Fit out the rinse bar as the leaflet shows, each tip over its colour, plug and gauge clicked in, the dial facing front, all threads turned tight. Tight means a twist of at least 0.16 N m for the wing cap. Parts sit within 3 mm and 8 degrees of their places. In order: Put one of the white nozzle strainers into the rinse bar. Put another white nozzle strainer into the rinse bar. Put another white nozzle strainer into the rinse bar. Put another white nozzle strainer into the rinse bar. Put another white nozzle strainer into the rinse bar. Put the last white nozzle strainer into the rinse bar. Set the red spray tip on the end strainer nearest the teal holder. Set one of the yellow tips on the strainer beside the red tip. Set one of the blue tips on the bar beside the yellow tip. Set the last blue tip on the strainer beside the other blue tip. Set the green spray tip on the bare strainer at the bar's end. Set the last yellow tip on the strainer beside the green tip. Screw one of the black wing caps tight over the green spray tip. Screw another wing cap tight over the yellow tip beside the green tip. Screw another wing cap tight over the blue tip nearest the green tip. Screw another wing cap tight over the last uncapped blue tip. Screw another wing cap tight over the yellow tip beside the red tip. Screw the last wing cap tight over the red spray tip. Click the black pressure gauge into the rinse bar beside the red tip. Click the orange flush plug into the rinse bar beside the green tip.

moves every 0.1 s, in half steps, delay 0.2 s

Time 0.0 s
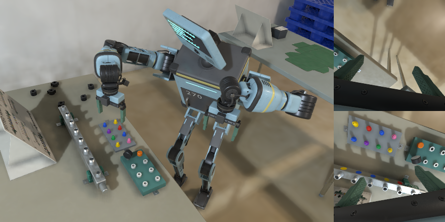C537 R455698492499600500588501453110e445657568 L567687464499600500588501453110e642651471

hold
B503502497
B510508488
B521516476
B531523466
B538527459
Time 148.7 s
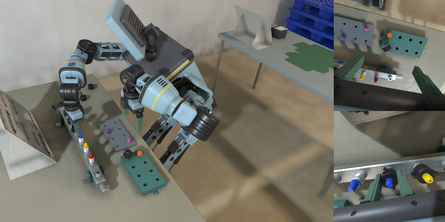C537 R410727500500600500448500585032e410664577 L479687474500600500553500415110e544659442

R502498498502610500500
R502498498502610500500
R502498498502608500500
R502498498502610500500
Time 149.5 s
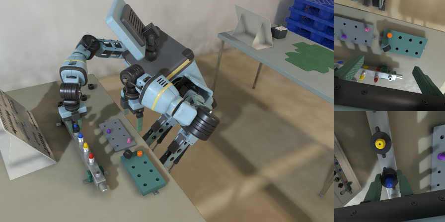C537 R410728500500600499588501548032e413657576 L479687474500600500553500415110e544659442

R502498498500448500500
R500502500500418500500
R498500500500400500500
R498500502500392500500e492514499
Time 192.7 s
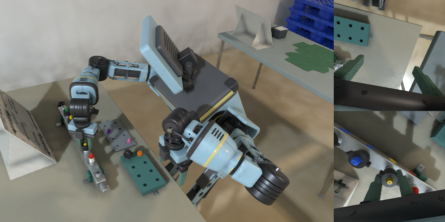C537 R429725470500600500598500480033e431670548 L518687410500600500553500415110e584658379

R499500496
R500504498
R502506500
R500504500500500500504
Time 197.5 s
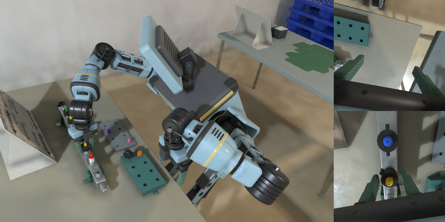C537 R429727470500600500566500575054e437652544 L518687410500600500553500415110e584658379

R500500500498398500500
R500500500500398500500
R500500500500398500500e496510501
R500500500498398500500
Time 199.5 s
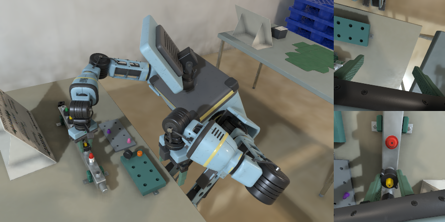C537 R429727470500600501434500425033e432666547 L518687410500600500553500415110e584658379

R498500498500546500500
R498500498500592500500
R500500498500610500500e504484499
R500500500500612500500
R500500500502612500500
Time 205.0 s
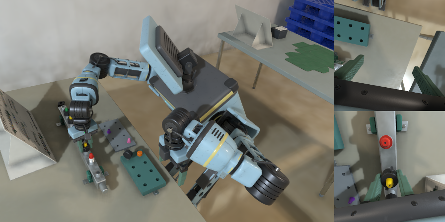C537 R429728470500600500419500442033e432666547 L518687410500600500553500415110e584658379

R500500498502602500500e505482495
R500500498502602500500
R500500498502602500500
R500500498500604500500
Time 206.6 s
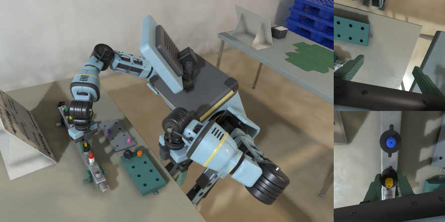C537 R429728470500600500574500567033e436653545 L518687410500600500553500415110e584658379

hold
R498500500500504500525
hold
hold
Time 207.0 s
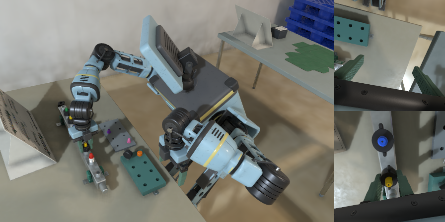C537 R429728470500600500579500561033e437653544 L518687410500600500553500415110e584658379

hold
R500496500
R500476500502490500500
R499452504500482500500
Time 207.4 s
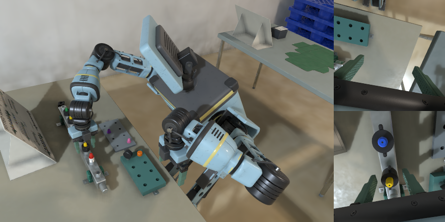C537 R429728470500600499580501559058e437653545 L518687410500600500553500415110e584658379

R487434524500474500500
R472430548500470500500
R457444574500470500500
R448464592500470500500e485508589
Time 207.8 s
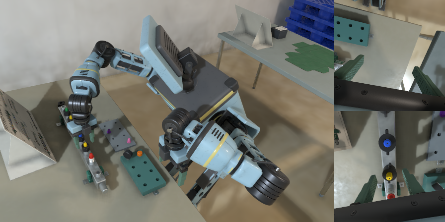C537 R428721471500600500575500566058e437650548 L518687410500600500553500415110e584658379

R440478599500468500500e486520593
R441488601500468500500
R441494603500468500500
R443498602500470500500
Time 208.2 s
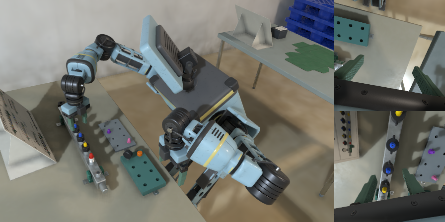C537 R418710487500600500558500582058e435650566 L518687410500600500553500415110e584658379

R441504603500470500500
R441508601500468500500e509520567
R441514601500468500500
R443516600500468500500
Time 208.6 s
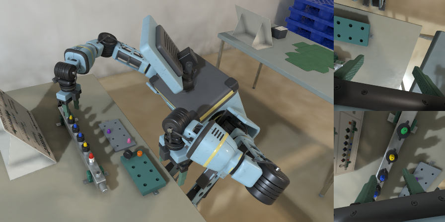C537 R404709512500600499534501594058e435655584 L518687410500600500553500415110e584658379

R443522602502470500500
R442524598500470502500
R442530596500468502500e511524539
R444536598500468500500e510524533
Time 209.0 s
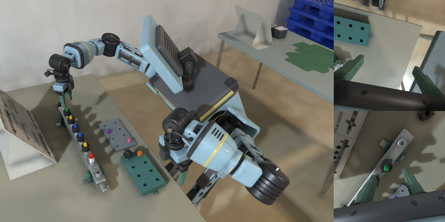C537 R391712534500600500512500599058e437661596 L518687410500600500553500415110e584658379

R446544594500468500500e505526524
R448552592500468502500e502524518
R452564583500468502500
R459572570500470502500
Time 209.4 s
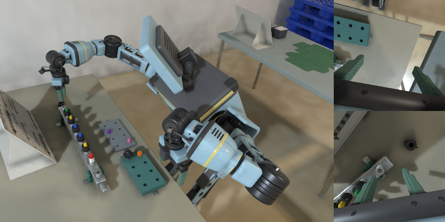C537 R380719552501600499491501600058e439667604 L518687410500600500553500415110e584658379

R472570548500472500500
R485560524500478500500
R495534507500488502500
R500510502
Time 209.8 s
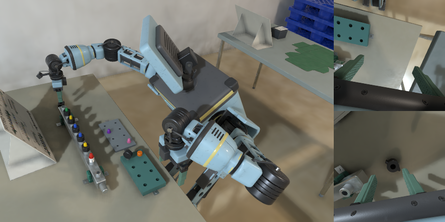C537 R370735570501600499466501594058e438673605 L518687410500600500553500415110e584658379

hold
R500500500500500500500
hold
R500500498
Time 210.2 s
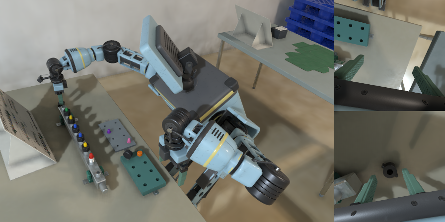C537 R369739571500600500461500592058e438675605 L518687410500600500553500415110e584658379

R500502498
R498516498500502500500
R498530500500504500500
R498534500
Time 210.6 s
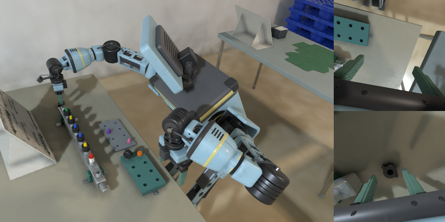C537 R369739570500600500461500592058e438675605 L518687410500600500553500415110e584658379

R498530500500502500500
R500520500
R500508500500500500469
hold
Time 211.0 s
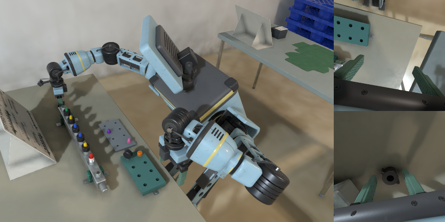C537 R368746570500600500463500593058e437677604 L518687410500600500553500415110e584658379

hold
hold
R500496500500496500500
R502474498500474500500
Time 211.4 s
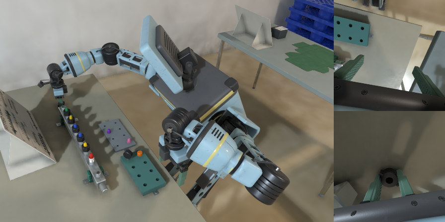C537 R368747570500600500463500593033e437677604 L518687410500600500553500415110e584658379

R503448494500448500500
R512422480500428500500
R521406463500416500500e506462501
R533408441500412500500
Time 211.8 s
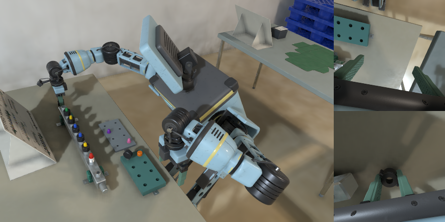C537 R369741570500600500446500584033e438676604 L518687410500600500553500415110e584658379

R542418424500410500500
R549434415500410498500
R552446408498410498500
R554456402498412498500e492472469
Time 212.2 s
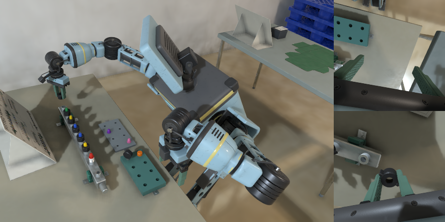C537 R376722558499600500406499534033e439669604 L518687410500600500553500415110e584658379

R555462400500412500500
R557470398500410500500
R559476397498410498500
R559480397498412498500
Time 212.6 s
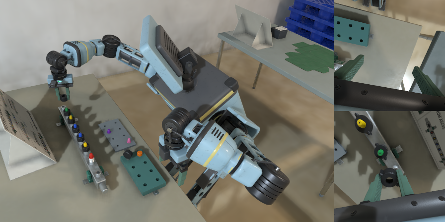C537 R387712538500600501405500469033e437663597 L518687410500600500553500415110e584658379

R559482397498412500500e488478439
R559486397500412500500
R559488395500410500500
R557494396498410498500
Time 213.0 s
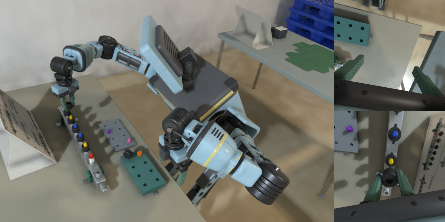C537 R399708518500600500438500421033e434660586 L518687410500600500553500415110e584658379

R557494396498412498500
R559496397498412500500e499494413
R561498395498410500500e504496409
R559502395498410500500e510498404
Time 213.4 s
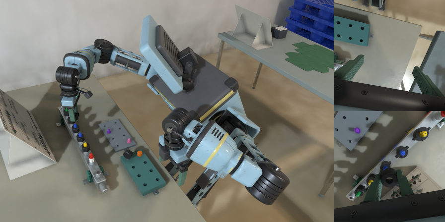C537 R412706496500600500501500400033e432658568 L518687410500600500553500415110e584658379

R557506398500412500500
R557506398498412500500
R556510402498414500500
R546512419498422500500
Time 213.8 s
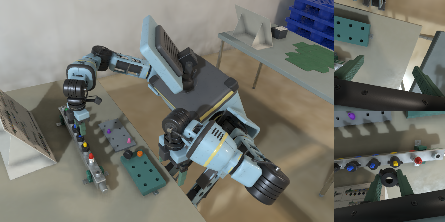C537 R425706473500600500563500422033e434658548 L518687410500600500553500415110e584658379

R533514443498436500500
R516510470498462500500
hold
hold
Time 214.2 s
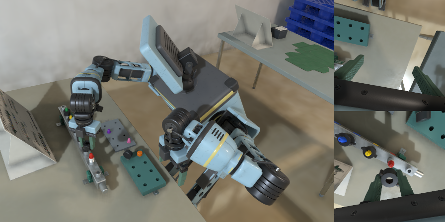C537 R437708453500600500597500477033e439661531 L518687410500600500553500415110e584658379

hold
hold
hold
R504518512500498500500
R505540522500496500500
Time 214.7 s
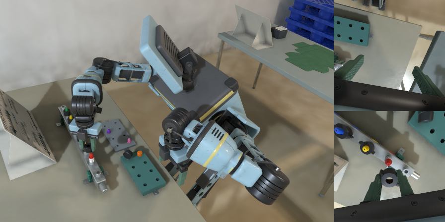C537 R438709452500600500598500483033e439662530 L518687410500600500553500415110e584658379

R502558518e486520518
R501562506
R500552500
R500538500
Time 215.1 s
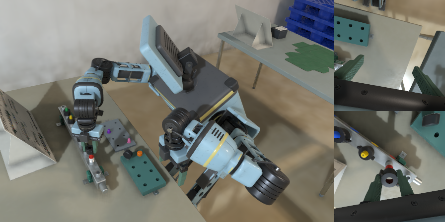C537 R438715455500600499599500484033e437665533 L518687410500600500553500415110e584658379

R500524500
R500516502
hold
R500510500502500500500
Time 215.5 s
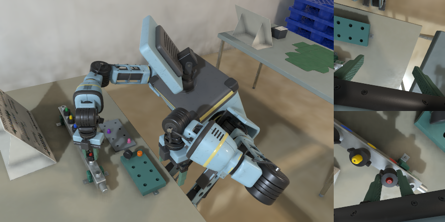C537 R438725455500600500599500484033e436669533 L518687410500600500553500415110e584658379

hold
hold
R501506504
R503504506
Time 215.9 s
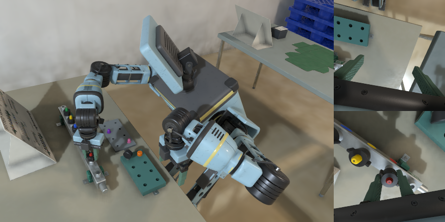C537 R438725455500600500599500484033e436669533 L518687410500600500553500415110e584658379

R501502504
R498498502
R498498500
R496498499
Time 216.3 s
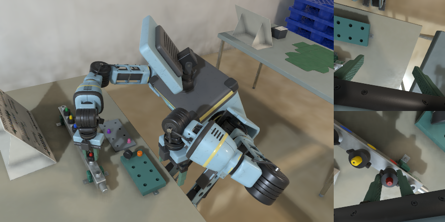C537 R438726455500600500599500484033e435669533 L518687410500600500553500415110e584658379

hold
R499500496
R500504498
R500506500
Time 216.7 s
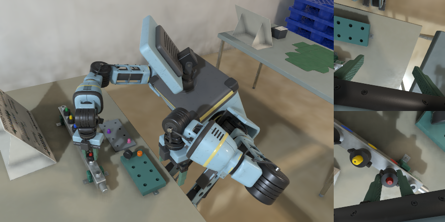C537 R438726455500600500599500484033e436669533 L518687410500600500553500415110e584658379

R498504500498500502504
hold
R498502500500500500500
hold
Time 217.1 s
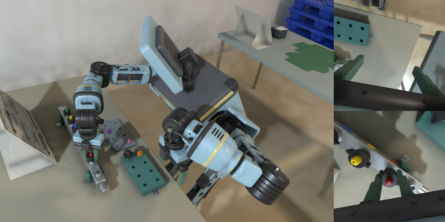C537 R438726455500600500599500484033e436670533 L518687410500600500553500415110e584658379

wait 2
R500504500
R500504498500508500500
R500506498500546500500
R500506498500586500500
R500506498502606500500e504488497
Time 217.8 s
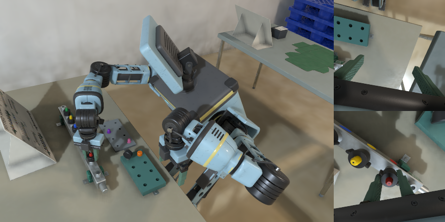C537 R438726455500600500599500484033e436670533 L518687410500600500553500415110e584658379

R500506498502610500500
R500506498502612500500
R500506498502612502500
R500506498502610502500e506484497
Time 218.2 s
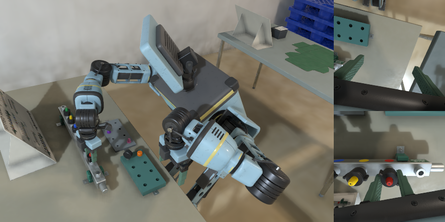C537 R438726455500600500571500430033e436667533 L518687410500600500553500415110e584657379

R500506498500610500500
R500506498502612500500
R500506498502612500500
R499506496502612500500
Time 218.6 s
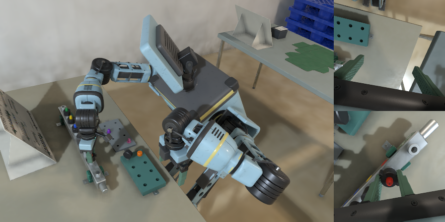C537 R438726455500600500497500400033e437665533 L518687410500600500553500415110e584658379

R499506496502610500500e507486493
R499504496502610500500
R499504496502612500500
R499504496502612500500e509482493
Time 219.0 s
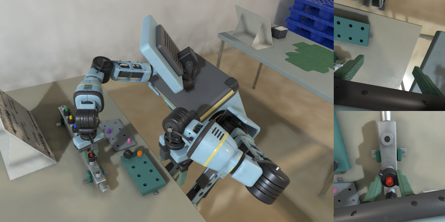C537 R438726455500600500419500441033e438662532 L518687411500600500553500415110e584658379

R499504496500612500500
R499504496500612500500
R499504496500610500500
R499504496500612500500e511480492
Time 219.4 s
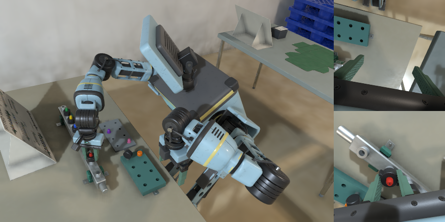C537 R438726455500600500400500510033e439658532 L518687411500600500553500415110e584658379

R499504496502612500500
R500504498502612500500
R500504498500612500500
R500504498500612500500e515476490
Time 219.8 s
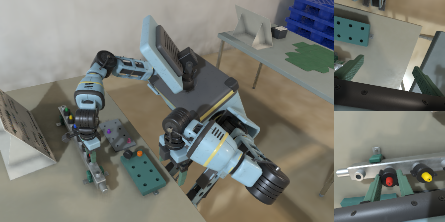C537 R438727455500600500439500579033e441654531 L518687411500600500553500415110e584658379

R500504498502610500500
R500504498502610500500
R500504498502612500500
R502504498502612500500
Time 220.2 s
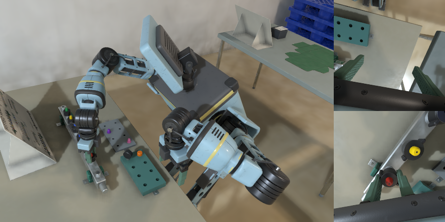C537 R438727455500600499516500599033e444650530 L518687410500600500553500415110e584658379

R502504498502604500500
R502504498502572500500
R502504498502532500525
R502504498502486498500e483524506
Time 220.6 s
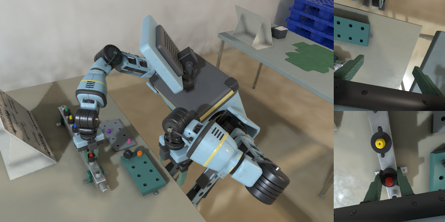C537 R438727455499600499587501549033e447645528 L518687411500600500553500415110e584658379

R500504498500450498500
R498502500500422500500
R500498500500406500500
R500500500498400500500
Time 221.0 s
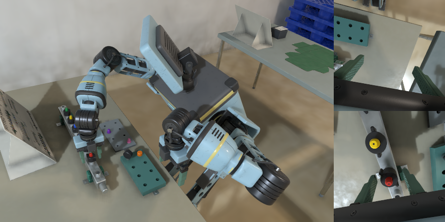C537 R438727455500600500588500547058e445648528 L518687410500600500553500415110e584658379

R500500500498398500500
R500500500500398500500
R500500500500398500500
R500502500498400500500
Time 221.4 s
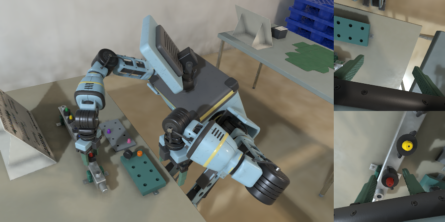C537 R438727455500600500529500596058e442653530 L518687410500600500553500415110e584658379

R500500500498400500500
R500500500500398500500e494516499
R502500498500398500500
R502500500500398500500
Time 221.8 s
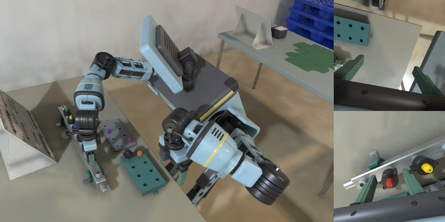C537 R438727455500600500456500590058e440657531 L518687410500600500553500415110e584658379

R500500500498400500500
R500502500498400498500e495512505
R500500500500398500500
R500500500500398500500
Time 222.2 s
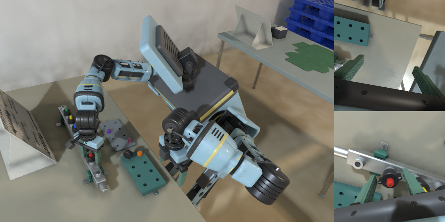C537 R438727455500600500410500543058e438661532 L518687410500600500553500415110e584658379

R500500500500398500500
R498502502500400500500
R500500500498406500469
R500500500500438498500e499504504
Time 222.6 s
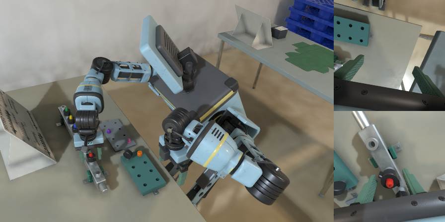C537 R438727455500600500408500461058e437664532 L518687410500600500553500415110e584658379

R500500500500474500500
hold
hold
hold
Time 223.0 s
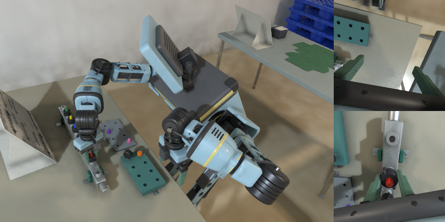C537 R438727455500600500436500424033e437665532 L518687410500600500553500415110e584658379

hold
R500500498500546500500
R500500498500590500500
R500500498500608500500
R500500498500608500500e506482497
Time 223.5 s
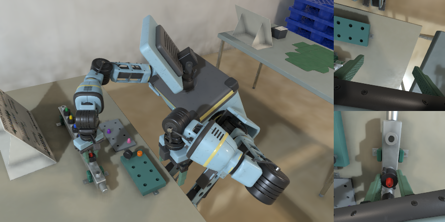C537 R438727455500600500427500432032e437665532 L518687410500600500553500415110e584658379

R500500498502610500500
R500500498502610500500
R500500498502610500500
R500500498502610500500e509480495
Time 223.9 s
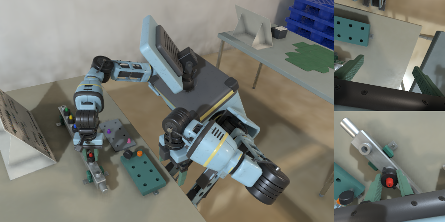C537 R438727455500600500400500505032e438662532 L518687410500600500553500415110e584658379

R500500498502608500500
R500500498502610500500
R500500498502610500500
R502500498502608500500
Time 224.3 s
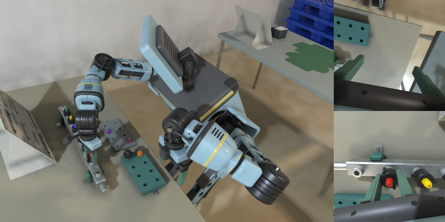C537 R438727455500600500434500575032e439658532 L518687410500600500553500415110e584658379

R502500498502608500500e515476488
R502500498502610500500
R502500498502610500500
R502500498502610500500
